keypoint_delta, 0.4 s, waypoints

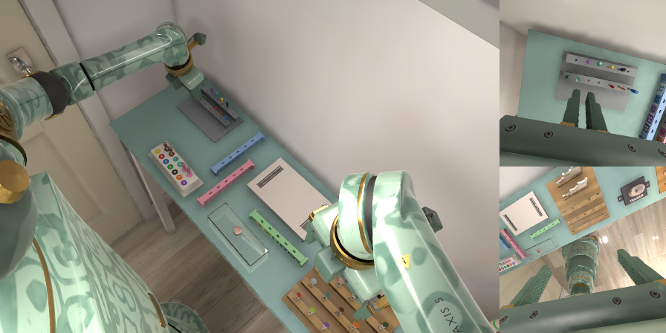R 127 565 156, 0 100 0, 48 0 -88, 110. L -142 854 723, 16 98 12, 67 -1 -74, 11. Base. Camera 932, 1 87 50, 100 -1 0

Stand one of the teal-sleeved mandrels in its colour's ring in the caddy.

R500500500 L509506522498500503498499502 B500500500
